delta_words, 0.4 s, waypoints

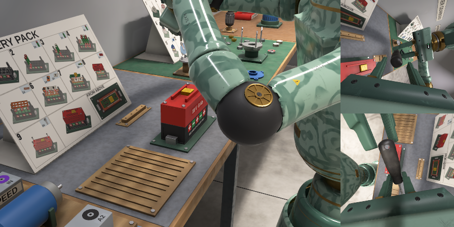R 27 220 986, -3 91 -42, -100 0 8, 27. L 26 178 905, 2 47 88, 53 -75 39, 54. Base. Camera 467, 0 42 91, 100 0 0

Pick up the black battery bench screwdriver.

R away 1 tipaway 0 close 9 L left 3 down 22 away 43 cw 1 tipright 1 B500500500
